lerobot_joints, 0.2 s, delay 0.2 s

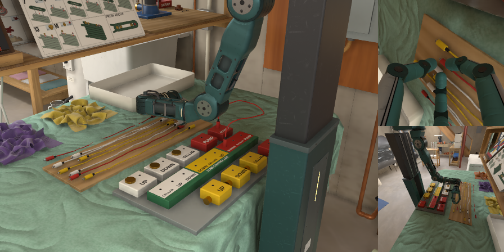R joints -4 13 72 -82 -99 -72, 442 -184 872, 6 -69 -72, 23 71 -67, 16, tips 0 -16 152, 14 8 152, -14 8 153. Torso joints 740. Base. Camera -490 1075 1549, 53 -74 -42, -81 -59 2
{"j1.pos": -4.1, "j2.pos": 12.5, "j3.pos": 72.2, "j4.pos": -82.0, "j5.pos": -99.4, "j6.pos": -71.8, "grip.pos": 11, "thumb_x.pos": 0.0, "thumb_y.pos": -16.2, "thumb_z.pos": 152.4, "index_x.pos": 14.1, "index_y.pos": 8.2, "index_z.pos": 152.1, "middle_x.pos": -14.1, "middle_y.pos": 8.2, "middle_z.pos": 152.6, "t1.pos": 740.2, "forward.pos": 0.0, "left.pos": 0.0, "turn_left.pos": 0.0}

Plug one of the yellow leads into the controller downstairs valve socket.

{"j1.pos": -4.0, "j2.pos": 15.7, "j3.pos": 64.2, "j4.pos": -83.7, "j5.pos": -97.5, "j6.pos": -79.0, "grip.pos": 11, "thumb_x.pos": 0.0, "thumb_y.pos": -16.1, "thumb_z.pos": 152.4, "index_x.pos": 14.6, "index_y.pos": 8.0, "index_z.pos": 152.2, "middle_x.pos": -14.5, "middle_y.pos": 7.9, "middle_z.pos": 152.7, "t1.pos": 740.2, "forward.pos": 0.0, "left.pos": 0.0, "turn_left.pos": 0.0}
